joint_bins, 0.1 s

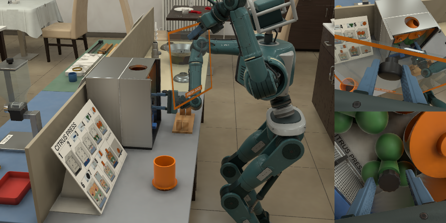R joints 98 -13 -138 91 -165 93 65, 560 53 910, 100 0 0, -1 -27 96, 51. L joints 150 75 -82 91 -65 105 3, 343 388 1324, 66 -36 -67, -48 -88 -1, 35. Torso joints 329. Base. Camera 253 1855 1685, 12 -90 -41, -99 -13 -1

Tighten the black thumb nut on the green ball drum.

129 127 129 135 130 135 129 118 128 128 128 128 128 128 128 0 128 128 128 128
